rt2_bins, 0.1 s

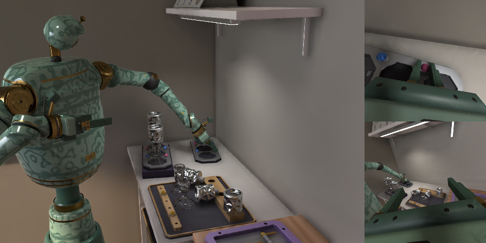R 390 -244 459, 39 92 -8, 92 -38 12, 110. L 405 678 34, 53 35 -78, 55 -83 0, 21. Base. Camera 1094 -1108 784, -42 86 -30, 90 43 -3

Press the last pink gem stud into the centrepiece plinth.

0 128 128 128 128 128 128 0 128 128 128 128 128 128 255 128 128 128
